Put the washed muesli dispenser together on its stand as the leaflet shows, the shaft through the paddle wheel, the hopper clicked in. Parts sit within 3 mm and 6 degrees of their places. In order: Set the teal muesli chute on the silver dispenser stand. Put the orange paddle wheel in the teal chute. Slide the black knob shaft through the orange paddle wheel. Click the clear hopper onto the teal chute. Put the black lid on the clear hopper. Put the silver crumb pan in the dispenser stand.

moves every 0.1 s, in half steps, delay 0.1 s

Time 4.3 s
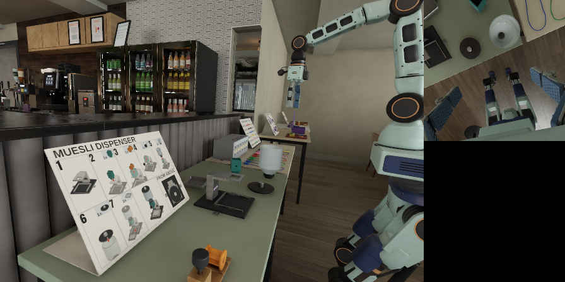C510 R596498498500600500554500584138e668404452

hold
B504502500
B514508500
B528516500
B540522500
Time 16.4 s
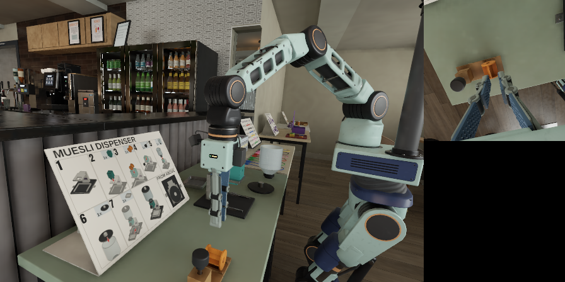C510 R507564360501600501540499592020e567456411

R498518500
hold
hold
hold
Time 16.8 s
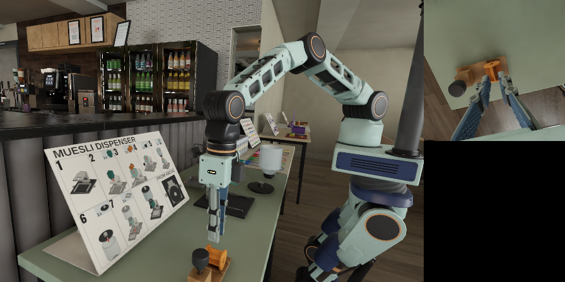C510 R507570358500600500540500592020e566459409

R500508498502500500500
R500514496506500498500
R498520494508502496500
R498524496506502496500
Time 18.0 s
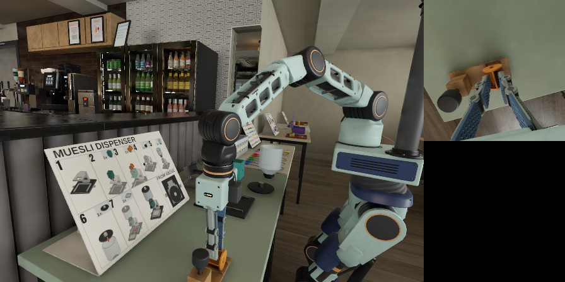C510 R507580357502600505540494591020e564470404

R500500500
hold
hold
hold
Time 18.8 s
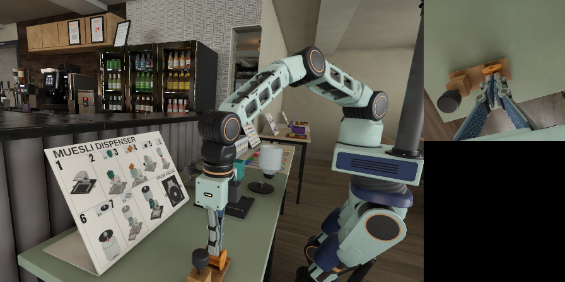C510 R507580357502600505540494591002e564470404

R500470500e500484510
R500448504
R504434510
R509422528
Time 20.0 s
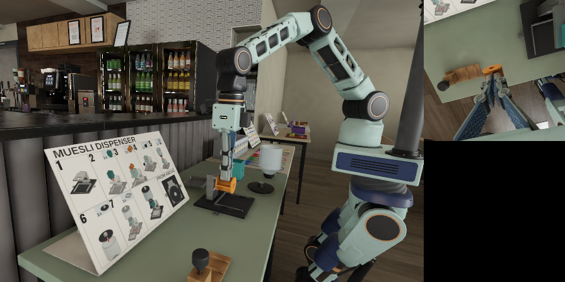C510 R513542384501600503540497592002e577433428

R523450591
R523454591500500500500e544458555
R523458593
R523464595498500498500
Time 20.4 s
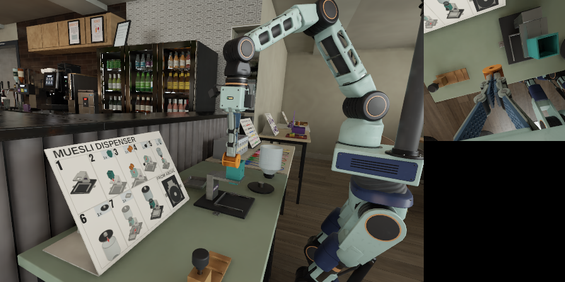C510 R518531404500600502540498592002e587421440

R523470597
R523482601500502500500
R525496597500502500500
R521526577
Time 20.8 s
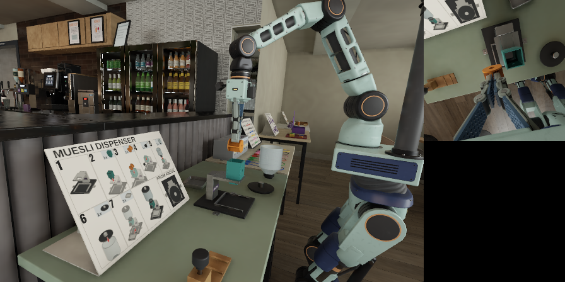C510 R523525425500600501540499592002e598414449

R512550556500500500500
R505550530
R502536510
R502518500
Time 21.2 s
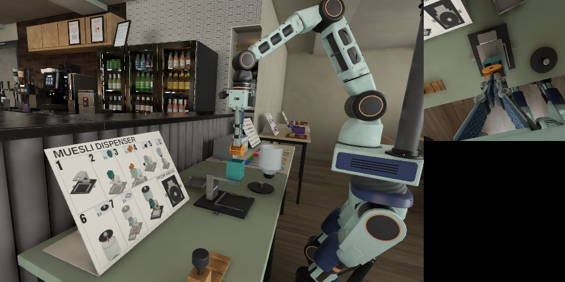C510 R526532438500600500540500591002e598414453

R500506500
hold
hold
R498502500
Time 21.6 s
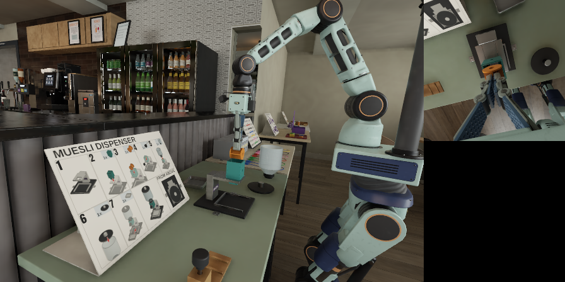C510 R526535438500600500541500591002e597415453

R498504500
R498506500
R498508502
R500514502
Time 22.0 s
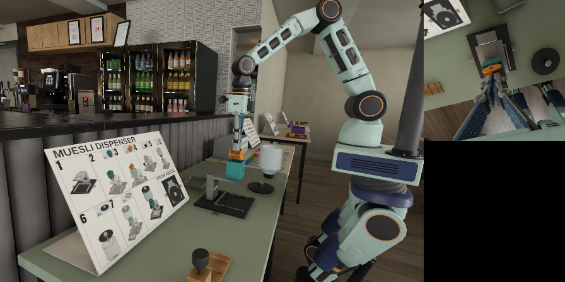C510 R526536438500600500541500591002e597415453

R500524500
R500538498500498500500
R500546500
R500548500
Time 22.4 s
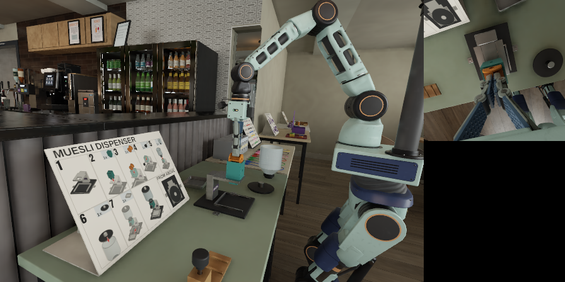C510 R526542438500600500540500592002e594417454

R500542500
R500530500
R500518500
R500508500
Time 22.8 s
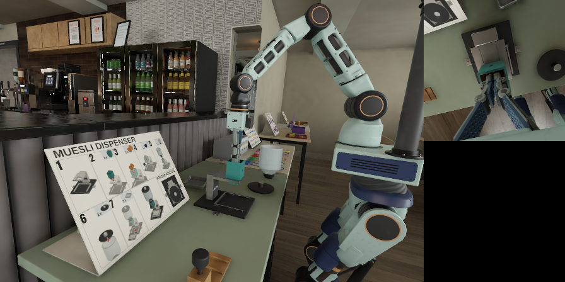C510 R526550439500600500540500592002e589420454

hold
hold
R500500500500500500510
R500498500500500500506
R500486500
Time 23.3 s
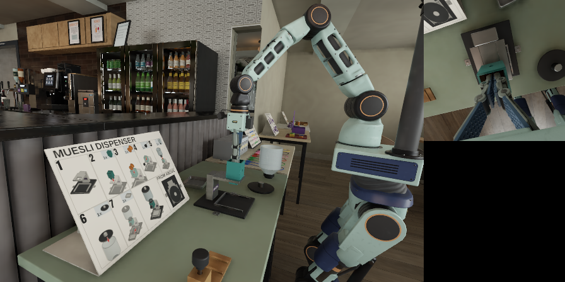C510 R526551439500600500540500592003e588421454

R500472500
R500454500
R498442496498502498500
R487444478494506496500
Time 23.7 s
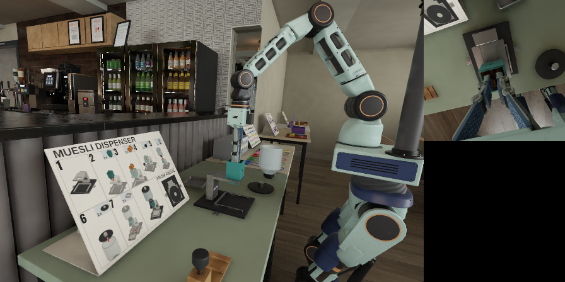C510 R526545438500600500540500592012e592418454

R477458457490510492500
R468482441486516486500
R462500433479522483500
R462512431477524483500
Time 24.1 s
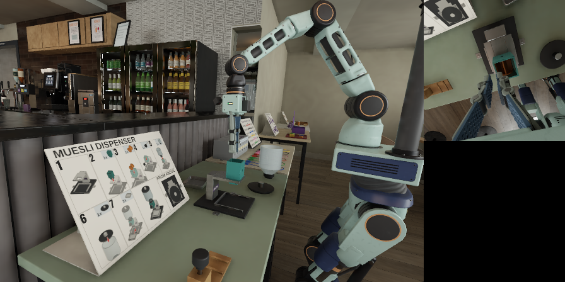C510 R521536430505600493547504588012e590419453

R464518429475524485500
R466520429475524485500
R466522429477524485500
R468522431477524485500
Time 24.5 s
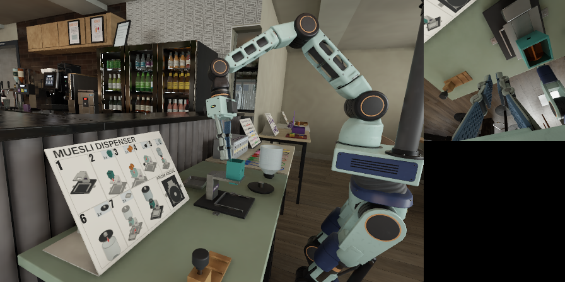C510 R513539415515595474563511577012e577430454

R469524427475524485500e454560510
R470526431475524485500
R472526431477526485500
R474528429477526485500
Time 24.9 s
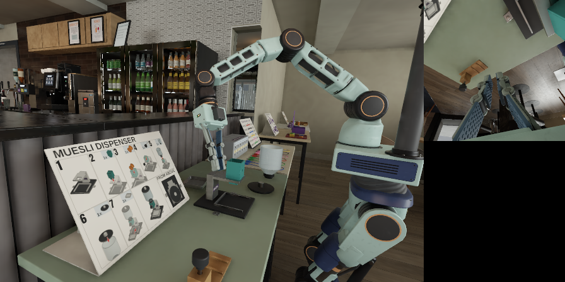C510 R507544400521587456577513563012e567444455

R474528429475524485500
R476530431475524485500
R478530429477526485540
R482530429477526485540
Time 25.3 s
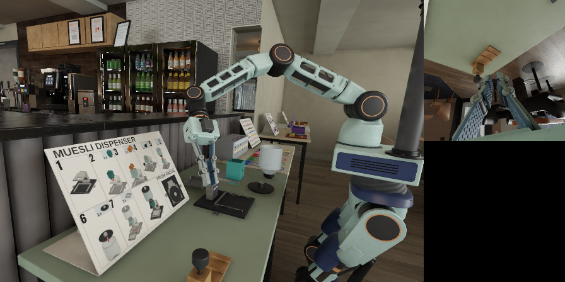C510 R501550384521576438589512545012e560457454

R484532429477526485540
R486534428475526485534
R490536428475524485500
R494536430480522487500
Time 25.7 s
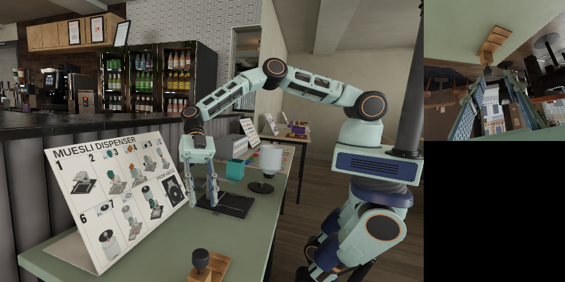C510 R498557368517561423596506526049e555470453

R498536432484520491500
R502530446490512494500
R503522464
R501508482
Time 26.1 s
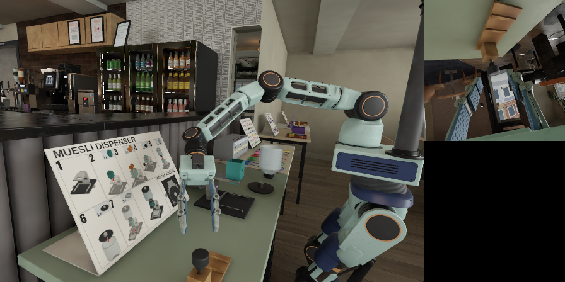C510 R497565355512550414599499513056e553481451

hold
hold
hold
R500510490
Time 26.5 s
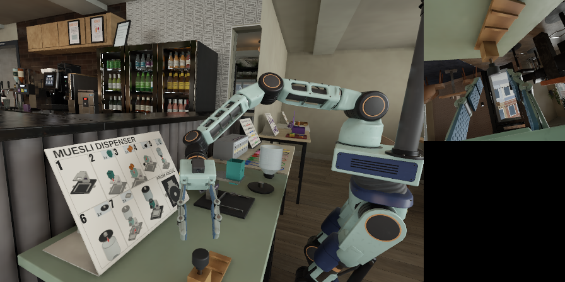C510 R497566352511550414599500513056e553482450

R501518476
R505526462
R504528456
R505524462
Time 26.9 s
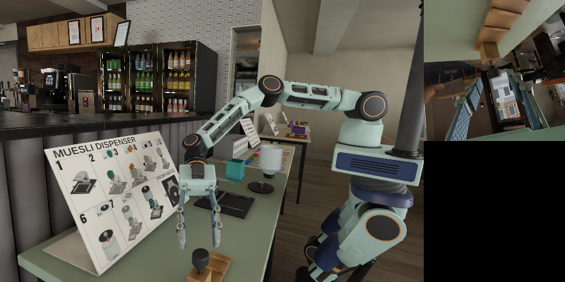C510 R498569348511550414599500513056e552485446

R503514476
R502504490
hold
hold
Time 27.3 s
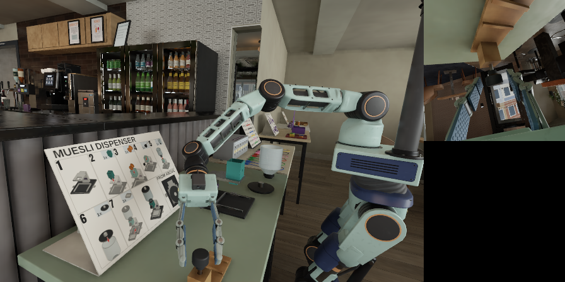C510 R498573342511550414599500513056e552489442

R498500500500502500464
hold
R500500500
hold
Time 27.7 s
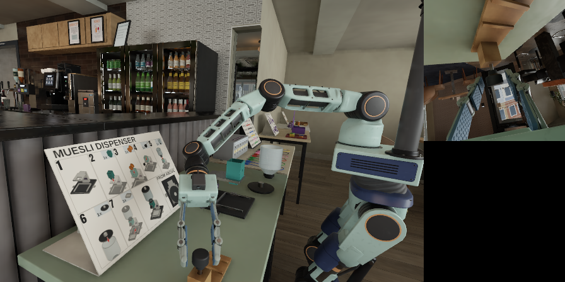C510 R498573342510550414599500512043e552488442

hold
hold
hold
hold
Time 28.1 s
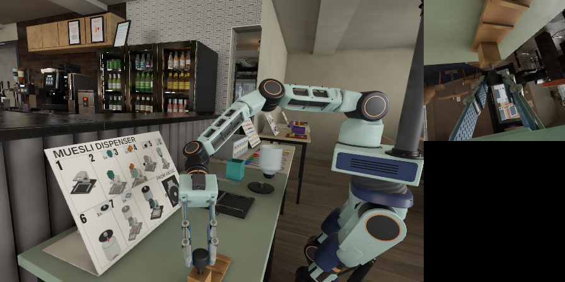C510 R498573342510550414599500512032e552488442

R500486500
R500470500
R500452500
R502440500500498500500
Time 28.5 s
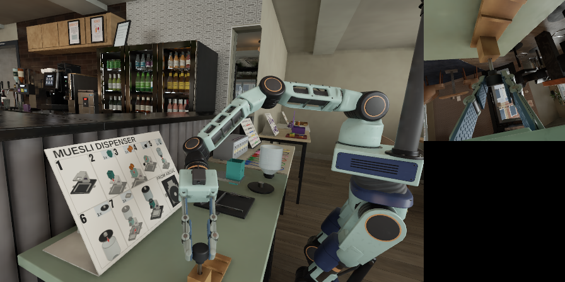C510 R498568342510550414599500512031e552486443

R506428504504496502500
R510426512510492506500
R519434523518486509500
R529444531524482511500
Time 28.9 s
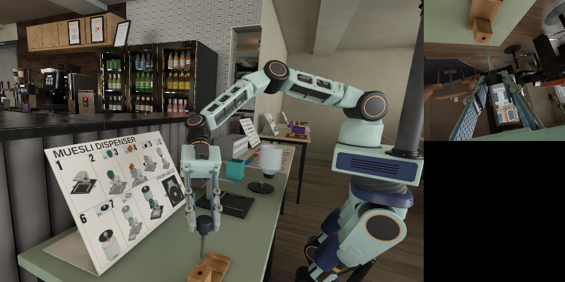C510 R500553344512555417599502516031e554472444

R535454539528480511500
R539464543528478513500
R540470547528478513500e534430489
R542476551530478513500e536434489
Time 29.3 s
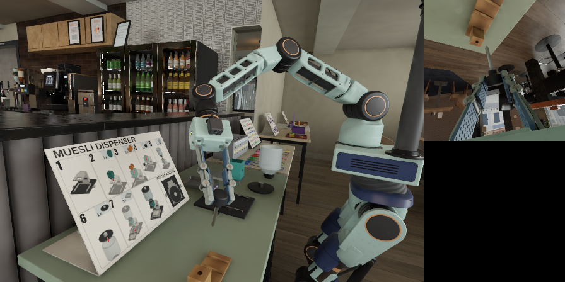C510 R507544352516571432595508531031e561454441

R544482553530478513500
R546488550528480513500
R546492552528480513500
R544494555530478513500
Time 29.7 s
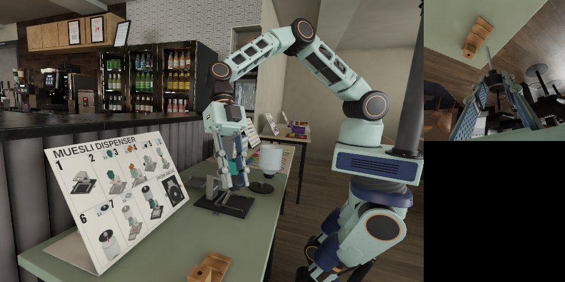C510 R517540363516586451588510546031e570439439

R544498555530478513500
R544500555530480513500
R544504555530480513500
R544506555530480513500
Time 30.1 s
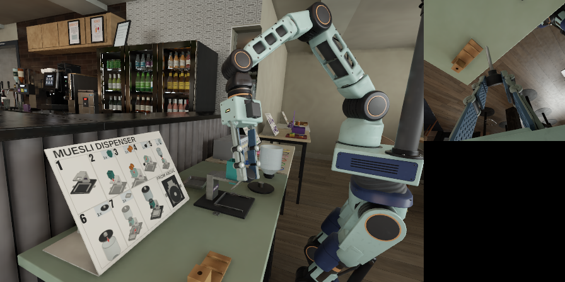C510 R526539375512595473579507561031e580428435

R542508557530480513500
R542510557530478513500
R542512555528478513500
R542514555528480513500
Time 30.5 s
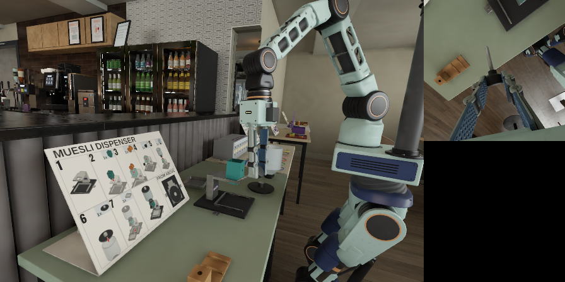C510 R535541387505600495568500573031e590420431

R540514555530480513500
R538516553530480513500
R538518553529480515500
R538520555529480515500
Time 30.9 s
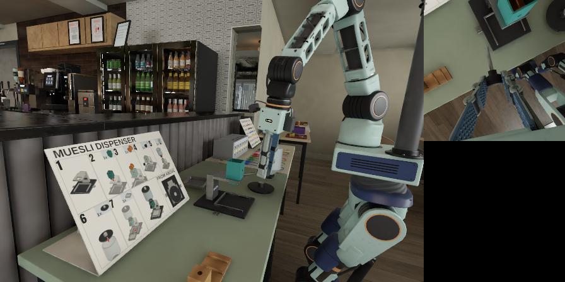C510 R544545399493598517557490581031e599415427

R536522555528480513500
R534524555530480513500
R532526553531482515500
R530528555529482515500
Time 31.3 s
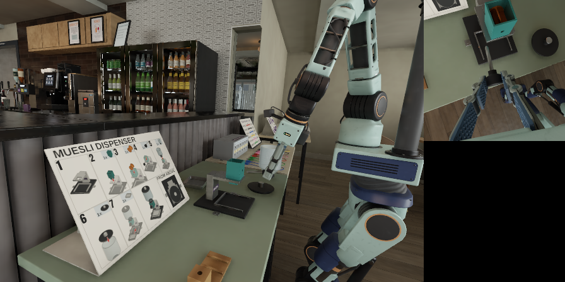C510 R552550411479591535546478586031e605414421

R522532559526482513500
R514532560520486509500
R498522544512492506500
R483508525
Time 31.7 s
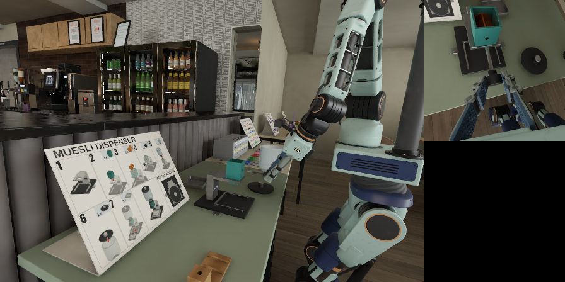C510 R556556424467582546538467586031e605417412

R484502511502500500500
hold
hold
hold
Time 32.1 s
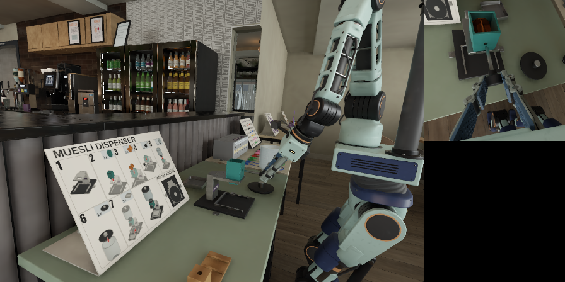C510 R553557426466581547538466586031e604418411

hold
hold
R492500504500498500500
R484500509498498498500
R478500513
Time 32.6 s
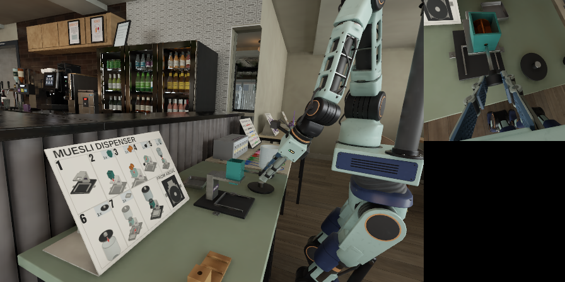C510 R552557426466581547537466586031e604418411

R474500513
R468500513
R462500515
R463500517
